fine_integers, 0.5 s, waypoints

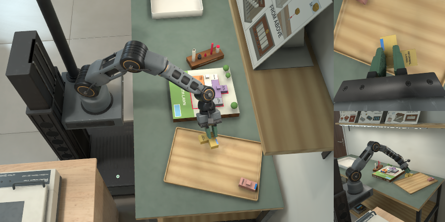R 585 -253 114, 14 -66 -73, -98 -20 -1, 17. Base. Camera 378 -943 1485, 1 51 -86, 100 -6 -2
58504,-25347,11388,19863,-16241,7866,1712,0,0,0

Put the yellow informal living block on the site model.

58277,-21444,14432,24688,-10177,10180,0,-1,0,1
